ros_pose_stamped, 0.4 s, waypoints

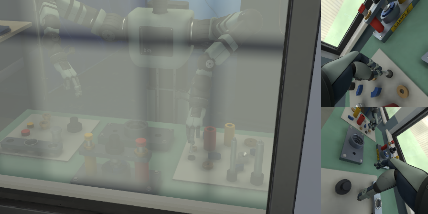R 449 -252 174, 0 0 -100, 59 80 0, 81, tips 13 -11 103, 20 89 104, 5 90 105, -8 34 55. L 548 225 72, 1 0 -100, -100 2 -1, 0, tips 13 -31 105, 20 -40 105, 5 -46 106, -8 -35 51. Base. Camera 1944 450 844, -88 -21 -42, -23 97 -1
right_pose: {position: {x: 0.4490, y: -0.2522, z: 0.1737}, orientation: {x: -0.313, y: -0.950, z: 0.002, w: 0.001}}
right_gripper: {position: 0.0806}
right_thumb: {thumb_x: 0.0126, thumb_y: -0.0106, thumb_z: 0.1032}
right_index: {index_x: 0.0197, index_y: 0.0889, index_z: 0.1043}
right_middle: {middle_x: 0.0053, middle_y: 0.0896, middle_z: 0.1053}
right_ring: {ring_x: -0.0085, ring_y: 0.0339, ring_z: 0.0553}
left_pose: {position: {x: 0.5484, y: 0.2248, z: 0.0718}, orientation: {x: -0.699, y: 0.715, z: -0.005, w: 0.001}}
left_gripper: {position: 0.0000}
left_thumb: {thumb_x: 0.0133, thumb_y: -0.0314, thumb_z: 0.1049}
left_index: {index_x: 0.0196, index_y: -0.0400, index_z: 0.1049}
left_middle: {middle_x: 0.0049, middle_y: -0.0457, middle_z: 0.1059}
left_ring: {ring_x: -0.0083, ring_y: -0.0349, ring_z: 0.0508}
base: {forward: 0.0000, left: 0.0000, turn_left: 0.000}

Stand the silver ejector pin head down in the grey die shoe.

right_pose: {position: {x: 0.4489, y: -0.2524, z: 0.1737}, orientation: {x: -0.313, y: -0.950, z: 0.002, w: 0.001}}
right_thumb: {thumb_x: 0.0125, thumb_y: -0.0103, thumb_z: 0.1033}
right_index: {index_x: 0.0198, index_y: 0.0890, index_z: 0.1043}
right_ring: {ring_x: -0.0084, ring_y: 0.0339, ring_z: 0.0553}
left_pose: {position: {x: 0.4945, y: 0.1013, z: 0.1237}, orientation: {x: -0.538, y: 0.843, z: 0.000, w: 0.000}}
left_gripper: {position: 0.0002}
left_thumb: {thumb_x: 0.0125, thumb_y: -0.0366, thumb_z: 0.1029}
left_index: {index_x: 0.0187, index_y: -0.0385, index_z: 0.1041}
left_middle: {middle_x: 0.0054, middle_y: -0.0412, middle_z: 0.1034}
left_ring: {ring_x: -0.0083, ring_y: -0.0350, ring_z: 0.0506}
base: {forward: 0.0000, left: -0.0001, turn_left: 0.000}
